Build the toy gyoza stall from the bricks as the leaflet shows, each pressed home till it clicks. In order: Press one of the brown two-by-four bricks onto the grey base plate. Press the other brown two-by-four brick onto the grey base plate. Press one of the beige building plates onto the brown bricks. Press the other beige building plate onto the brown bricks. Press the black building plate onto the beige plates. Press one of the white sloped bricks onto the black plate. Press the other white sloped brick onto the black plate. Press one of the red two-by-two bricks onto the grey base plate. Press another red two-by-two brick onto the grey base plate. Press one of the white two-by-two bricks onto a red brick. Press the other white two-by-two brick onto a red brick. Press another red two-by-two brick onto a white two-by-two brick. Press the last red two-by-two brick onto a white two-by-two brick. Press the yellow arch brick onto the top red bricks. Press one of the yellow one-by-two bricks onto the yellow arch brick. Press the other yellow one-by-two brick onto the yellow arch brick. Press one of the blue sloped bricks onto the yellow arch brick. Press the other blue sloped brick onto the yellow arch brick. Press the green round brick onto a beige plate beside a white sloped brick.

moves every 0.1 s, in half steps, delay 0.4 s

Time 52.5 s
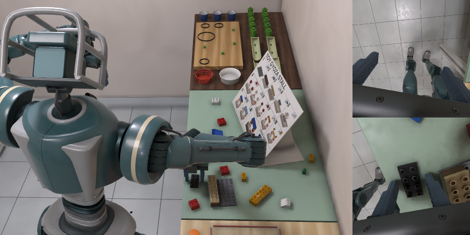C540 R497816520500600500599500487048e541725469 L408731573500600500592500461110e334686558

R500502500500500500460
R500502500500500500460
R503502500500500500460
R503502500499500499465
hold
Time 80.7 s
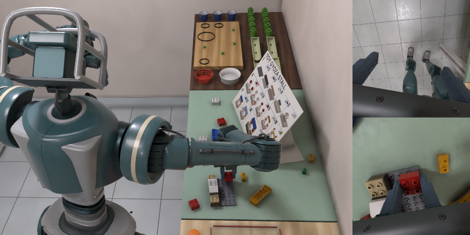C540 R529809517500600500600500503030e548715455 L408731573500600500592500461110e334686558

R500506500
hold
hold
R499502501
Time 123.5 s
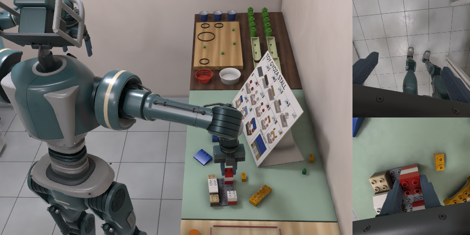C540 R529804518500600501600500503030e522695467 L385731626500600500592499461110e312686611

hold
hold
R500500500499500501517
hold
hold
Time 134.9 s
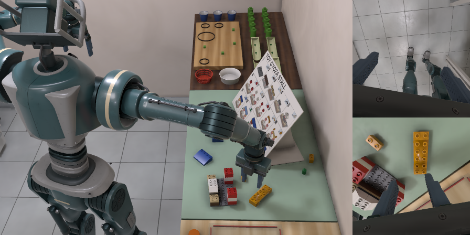C540 R549797497500600500580500440047e516684457 L385731626500600500592500461110e312686611

hold
hold
R500530497
R499556499501500499500
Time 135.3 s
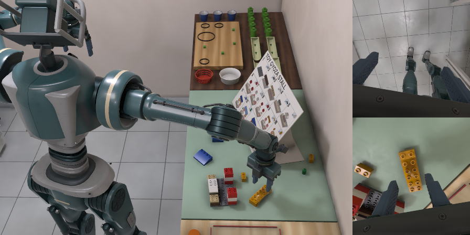C540 R557802499500600500569500428047e520692463 L385731626500600500592500461110e312686611

R499558499
R499544499
R500528500
R500516500
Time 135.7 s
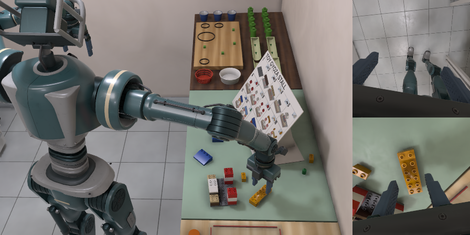C540 R557807498500600500570500428047e521693465 L385731626500600500592500461110e312686611

hold
R500502500
hold
hold
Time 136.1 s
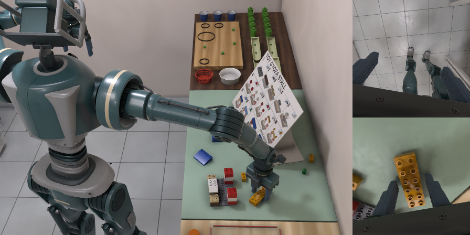C540 R557815498500600500570500428047e523699469 L385731626500600500592500461110e312686611

R500500500500500500460
R500500500500500500460
R500500500500500500460
R500500500500500500462
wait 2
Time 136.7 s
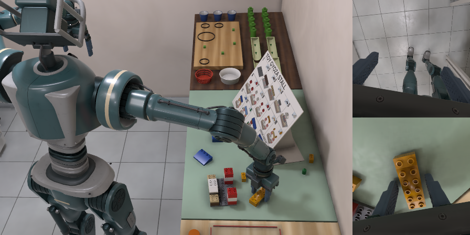C540 R557816498500600500569500428047e523699470 L385731626500600500592500461110e312686611

R499482501500496500500
R494450503500492500500
R479428504500476500500
R456426509500454500500
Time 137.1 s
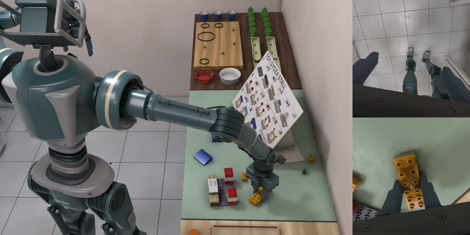C540 R557816498500600500570500428030e523699470 L385731626500600500592500461110e312686611

R440434515499442501500e474460455
R433448519499436501500e476468463
R429462521499436501500
R423470521499440501500
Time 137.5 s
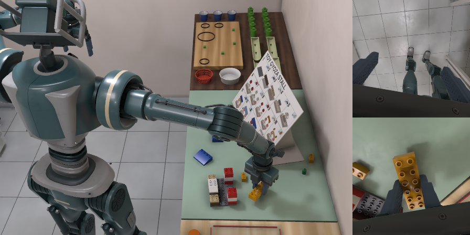C540 R555806499501600500576500435030e521693465 L385731626500600500592500461110e312686611

R432484518499452501500
R453508512499470501500
R474520508501484501500
hold
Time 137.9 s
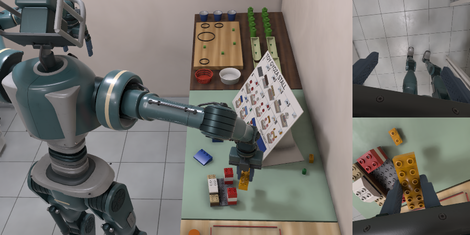C540 R540794503501600500597499476030e516685457 L385731626500600500592500461110e312686611

hold
hold
R501512499
R503522497
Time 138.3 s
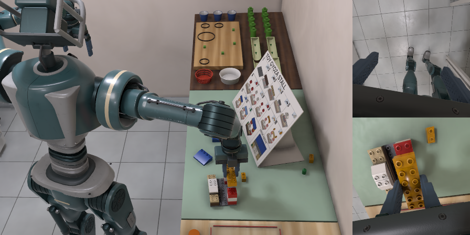C540 R529794506500600500600500503030e515683457 L385731626500600500592500461110e312686611

R503518497
R500510500501500501500
R500508500
R500506500
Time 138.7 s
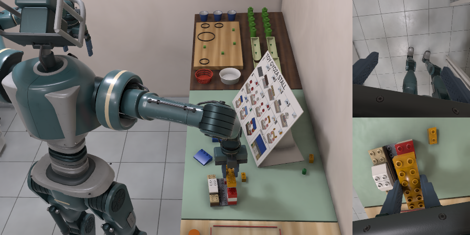C540 R529795506500600501600500503030e516684457 L385731626500600500592500461110e312686611

R500504500
hold
hold
R500508500
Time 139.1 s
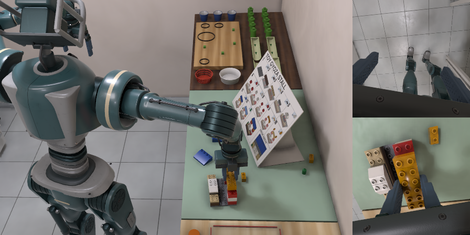C540 R529798506499600501600501503030e517685458 L385731626500600500592500461110e312686611

R500514500
R500520500
R500526500
hold
hold
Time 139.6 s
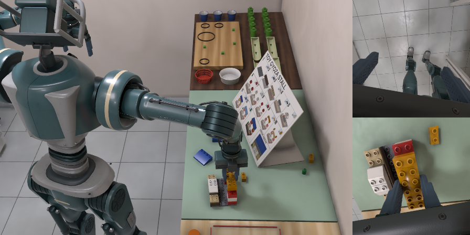C540 R529799506500600501600500503030e517686459 L385731626500600500592500461110e312686611

R500514500
R500506500
R500502500
R500498500
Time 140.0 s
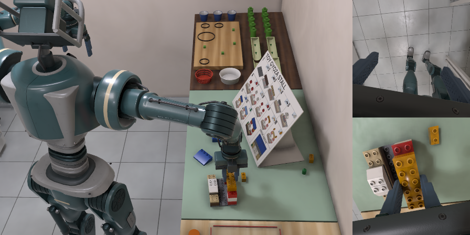C540 R529799506500600501600500503030e517686459 L385731626501600500592499461110e312686611

hold
hold
hold
R500500500500500500511
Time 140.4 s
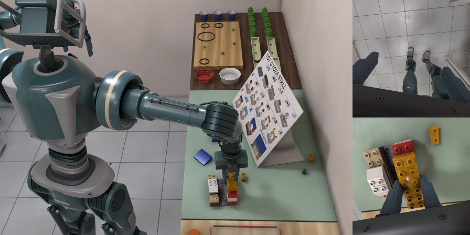C540 R530799506500600501600500503030e517686459 L385731626500600500592500461110e312686611

hold
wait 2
R500488500
R500464500
R500444500
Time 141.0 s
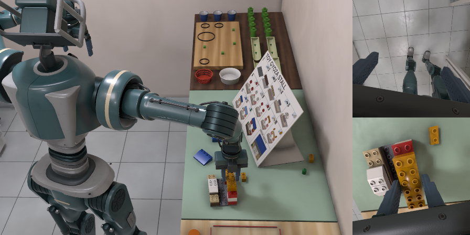C540 R530799506500600501600500503041e517686459 L385731626500600500592500461110e312686611

R499436501
R499440501e475478471
R499452499
R499470499
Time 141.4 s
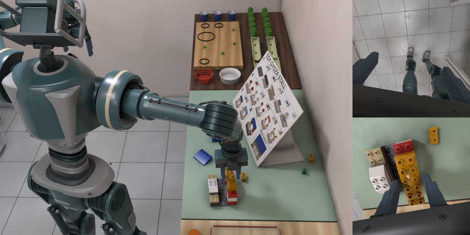C540 R530796506500600501600500503041e516684457 L385731626500600500592500461110e312686611

R500488500
hold
hold
hold
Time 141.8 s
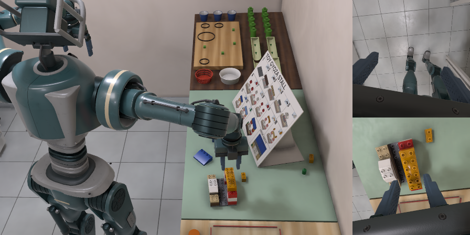C540 R529783506500600501600500503041e510678452 L385731626500600500592500461110e312686611

R500500500
B502496500
B505488500
B508480500
B510474500
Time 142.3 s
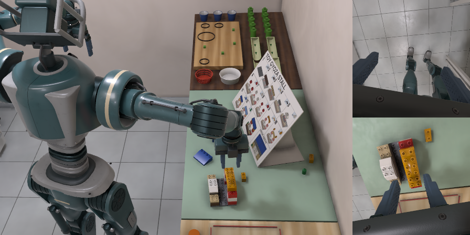C540 R529781506500600501600500503041e510677451 L385731626500600500592500461110e312686611

B511471500
B511470500
B511471500
B509475501
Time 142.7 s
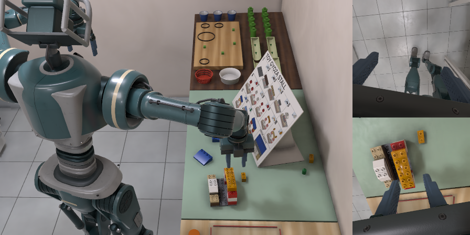C540 R536781506500600501600500503041e515677451 L392731626500600500592500461110e317686611

B507480501
B505488500
hold
hold
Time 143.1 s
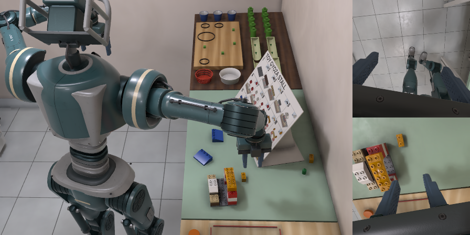C540 R550781505500600501600500503041e529677451 L406731626500600500592500461110e331686610

hold
hold
hold
hold
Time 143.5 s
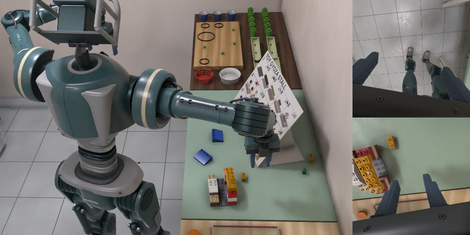C540 R555781505499600501600500503041e535677451 L411731626500600500592500461110e337686610

hold
R530514508499482499540
R563528517497464497540
R577534520497450497540
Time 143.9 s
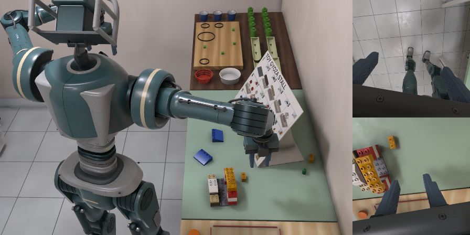C540 R555781505500600501600500503041e535677451 L410731626500600500592500461110e337686610

R579534522496438496540
R574532520496434496540
R570530519497434494540
R567528519499434493500
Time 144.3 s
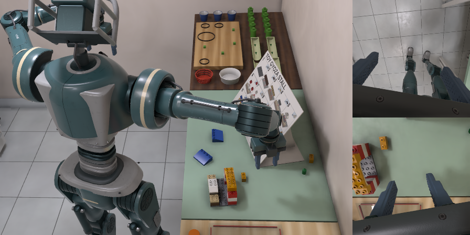C540 R563785508501600500598499521056e538681454 L410731626500600500592500461110e337686610

R567528519499434493500
R569528520499434493500
R572530520502434493500
R576534522502436493500
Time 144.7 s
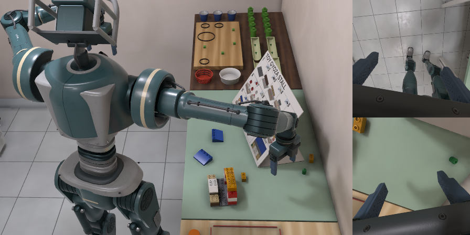C540 R580793512505600499576497565092e544689462 L410731626500600500592500461110e337686610

R576534522502440493500
R566528520502456496500
R549522514501474499500
R527512508
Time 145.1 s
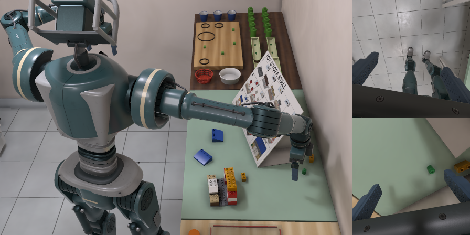C540 R596799516510599503535494593110e548698470 L410731626500600500592500461110e337686610

hold
hold
hold
hold
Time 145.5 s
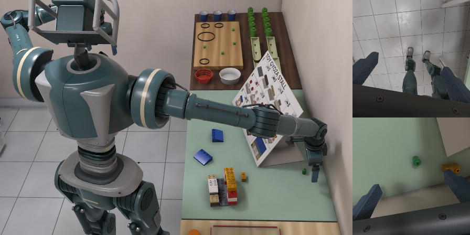C540 R608805520510599507507492599110e550708481 L410731626500600500592500461110e337686610

hold
hold
R499500499
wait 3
R514518523499498499500
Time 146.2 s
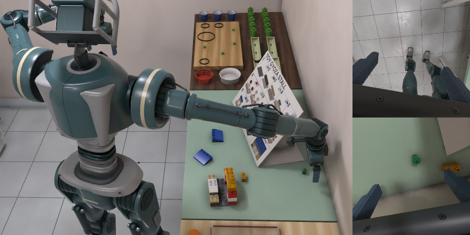C540 R609805520511599507507492599110e551709481 L410731626500600500592500461110e337686610

R524534546
R518532554500498500500
R512520547
R506512533
R501512521
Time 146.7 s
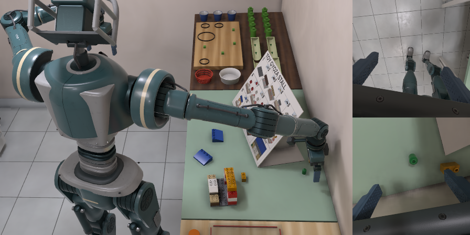C540 R611808523511599507506493600110e551711484 L410731626500600500592500461110e337686610

R501514513
R501516510
R501512504
R499510501
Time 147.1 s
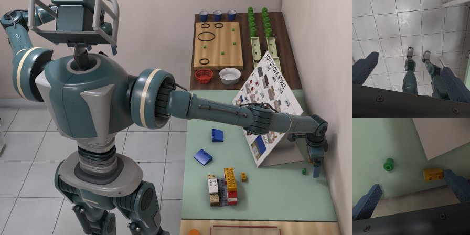C540 R613812532511599507506493600110e550720497 L410731626500600500592500461110e337686610

hold
R500502500
hold
hold
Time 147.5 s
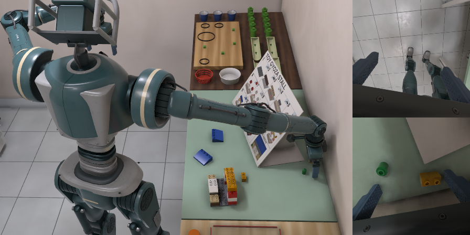C540 R613815534511599507506493600110e548723501 L410731626500600500592500461110e337686610

R500500497499500501460
R499500493496500501460
R499500493496500501460
R497500491496502501460
R497502491496502501460
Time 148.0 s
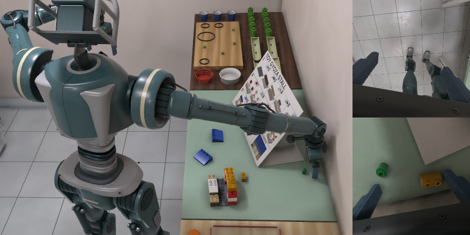C540 R613815533511599507506493600110e548723502 L410731626500600500592500461110e337686610

R497500491494500503460
R499500493494500503468
R499500493496500501500
hold
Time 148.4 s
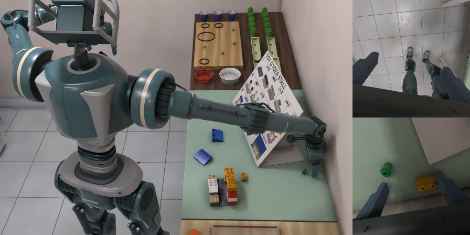C540 R613815532510599503506496600078e548724502 L410731626500600500592500461110e337686610

hold
hold
R503502503
R506502506499500501500
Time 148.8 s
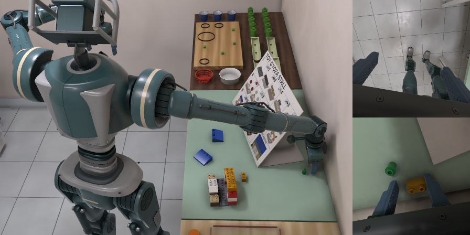C540 R612815530509600500506499600042e548724503 L410731626500600500592500461110e337686610

hold
hold
R500500500
hold
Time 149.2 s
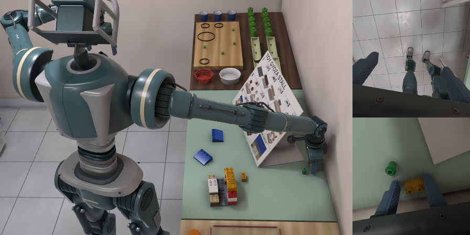C540 R613816530509600500506500600041e547724504 L410731626500600500592500461110e337686610

R500500500500500500460
hold
R500500500
hold
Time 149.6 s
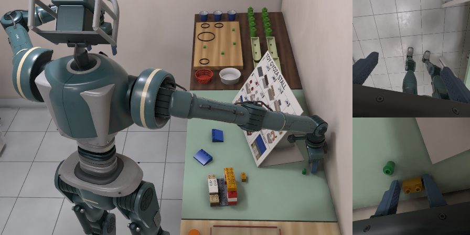C540 R613816531508600499506500600041e546726508 L410731626500600500592500461110e337686610

R500498500
R502490496
R500480486
R496468473
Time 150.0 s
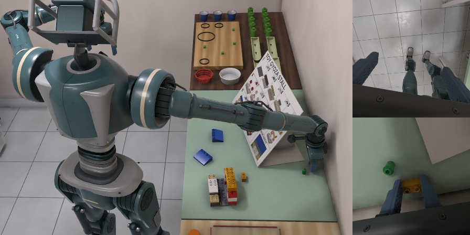C540 R613816531508600499507500600030e546726508 L410731626500600500592500461110e337686610

R490458460
R482456446500500500500
R473456440
R467448457500504500500
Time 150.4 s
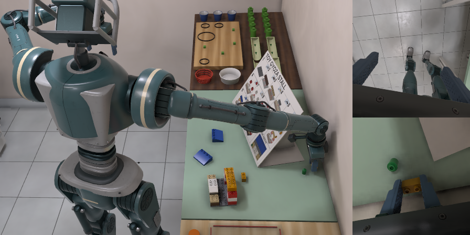C540 R613813529508600499506500600030e548723503 L410731626500600500592500461110e337686610

R458442473500512500500
R429452471500530500500
R398470459500548500500
R385482460501558501500e473444431
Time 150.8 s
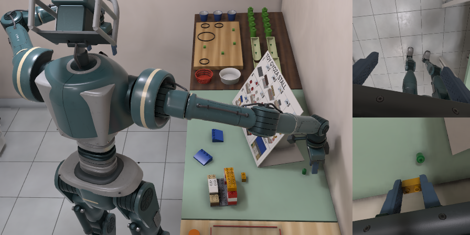C540 R608803517509600499507500600030e551710484 L410731626500600500592500461110e337686610

R383488473501564501500e475462447
R387490491501566501500e478468463
R391490507500566500500e488480481
R393488518499568501500
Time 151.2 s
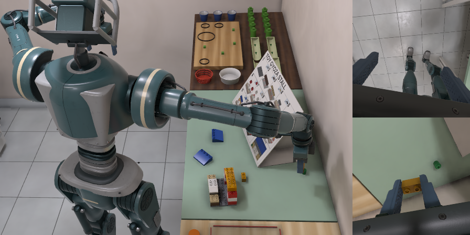C540 R591794510509600497534500594030e547695467 L410731626500600500592500461110e337686610

R393488527500568500500
R392488534500568500500
R389488540501566501500
R394494540501556501500
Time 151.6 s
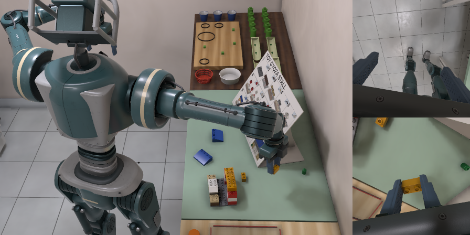C540 R566791509506600493575500566030e542688458 L410731626500600500592500461110e337686610

R406502534500546500500
R433516525500532500500
R461526515500518500500
R483520505
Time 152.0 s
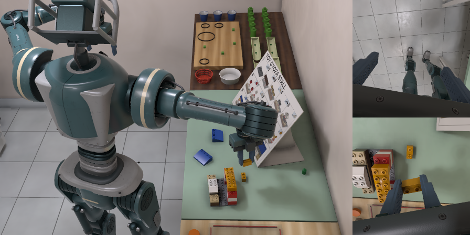C540 R542788516502600492597500523030e543688459 L410731626500600500592500461110e337686610

R496508501
hold
hold
R501506499503500500500
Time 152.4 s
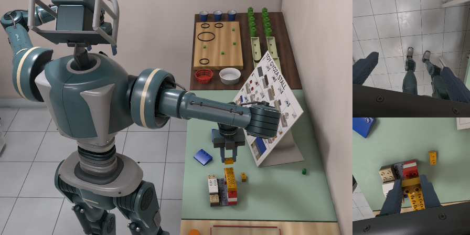C540 R529791521500600491600500503030e547694466 L410731626500600500592500461110e337686610

R504514499504500502500
R501522499503500503500
R500526500
R500520500
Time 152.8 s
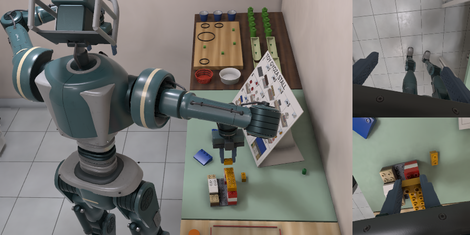C540 R529792521500600491600500503030e547694466 L410731626500600500592500461110e337686610

R500514497
R500510497
R500508500
hold
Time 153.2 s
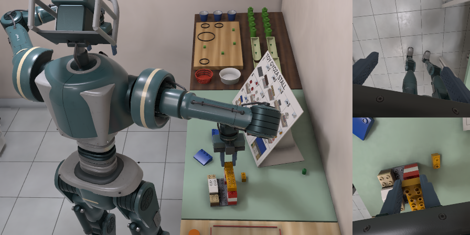C540 R529797521499600493600501503030e547696467 L410731626500600500592500461110e337686610

R500502500
hold
hold
R500506500
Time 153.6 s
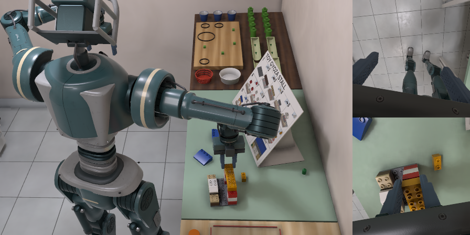C540 R529799521499600493600501503030e548697468 L410731626500600500592500461110e337686610

R500512500
R500520500
R500524500
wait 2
R500516497
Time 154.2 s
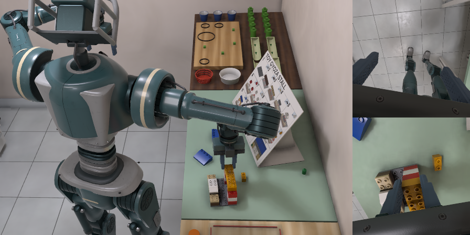C540 R529799521499600493600501503030e548697469 L410731626500600500592500461110e337686610

R501506499
R500502500
R500498500
hold
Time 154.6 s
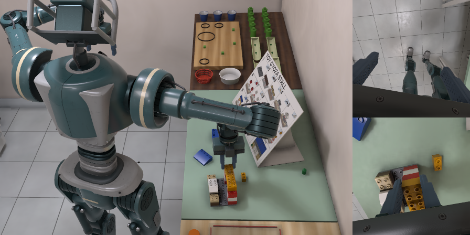C540 R529799521499600493600501503030e548697469 L410731626500600500592500461110e337686610

hold
hold
R500500500500500500511
hold
hold
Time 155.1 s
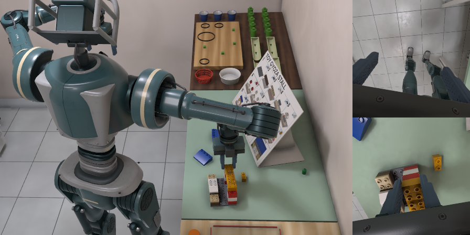C540 R529799521499600493600501503030e548697469 L410731626500600500592500461110e337686610

hold
R500488500
R500464500
R500446500
R500438500
